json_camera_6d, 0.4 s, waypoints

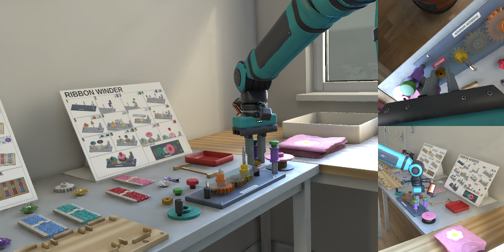R 181 90 1057, 6 99 15, -92 11 -39, 22. Camera 311, -6 -99 -15
{"arm": {"position": [0.181, 0.090, 1.057], "rotation": [0.398, 0.112, -0.910, -0.915, 0.114, -0.386], "gripper": 0.022}}

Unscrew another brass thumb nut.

{"arm": {"position": [0.181, 0.090, 1.057], "rotation": [0.986, -0.034, -0.162, -0.155, 0.155, -0.976], "gripper": 0.000}}
